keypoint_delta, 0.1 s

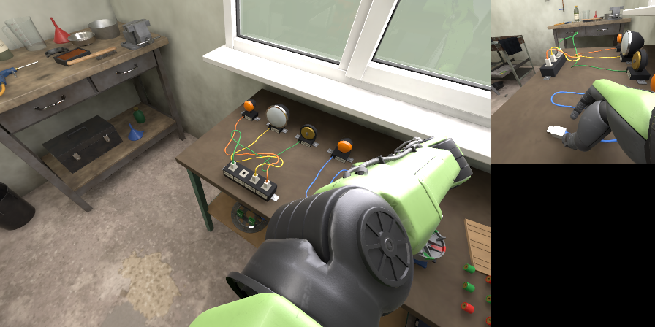R 357 608 390, -39 79 -48, -77 1 64, 16, tips 15 25 124, 15 69 125, 6 44 74, -10 40 66. Base. Head -54 50. Camera 647, 0 76 64, 100 0 0

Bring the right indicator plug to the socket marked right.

R498502497504500498497501503t500499500i500501500m500500500r500500500 B500500500
